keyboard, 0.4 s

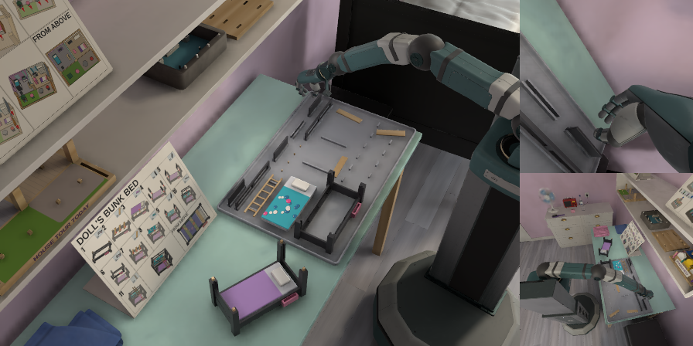R 162 1403 1617, 12 97 23, -88 -1 47, 19, tips 15 30 124, 24 64 125, 6 64 125. Base. Camera 1508, -1 75 66, 100 1 0

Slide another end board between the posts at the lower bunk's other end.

> d21 f26 w17 e2
